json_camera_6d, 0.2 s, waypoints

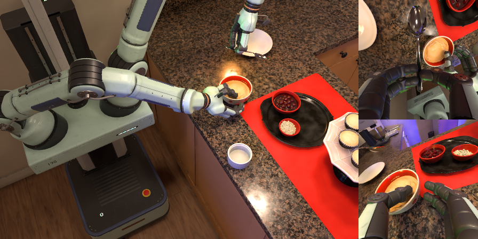R 229 -74 1359, 75 -3 66, 26 93 -25, 27, tips 0 -26 176, 15 23 178, -15 23 178. L 232 -285 1366, -19 70 69, 5 71 -70, 2, tips 0 14 158, 15 -9 160, -15 -11 159. Camera 2047, -4 -58 -81
{"right": {"position": [0.229, -0.074, 1.359], "rotation": [0.607, -0.355, -0.711, 0.257, 0.934, -0.248], "gripper": 0.027, "thumb": [0.000, -0.026, 0.176], "index": [0.015, 0.023, 0.178], "middle": [-0.015, 0.023, 0.178]}, "left": {"position": [0.232, -0.285, 1.366], "rotation": [0.981, 0.097, 0.166, 0.049, 0.710, -0.702], "gripper": 0.002, "thumb": [0.000, 0.014, 0.158], "index": [0.015, -0.009, 0.160], "middle": [-0.015, -0.011, 0.159]}}

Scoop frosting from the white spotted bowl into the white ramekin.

{"right": {"position": [0.229, -0.075, 1.359], "rotation": [0.607, -0.355, -0.711, 0.257, 0.934, -0.248], "gripper": 0.026, "thumb": [0.000, -0.025, 0.176], "index": [0.015, 0.024, 0.178], "middle": [-0.015, 0.024, 0.178]}, "left": {"position": [0.201, -0.276, 1.340], "rotation": [0.949, 0.253, 0.190, -0.027, 0.663, -0.748], "gripper": 0.000, "thumb": [0.000, 0.012, 0.157], "index": [0.015, -0.007, 0.159], "middle": [-0.015, -0.010, 0.158]}}
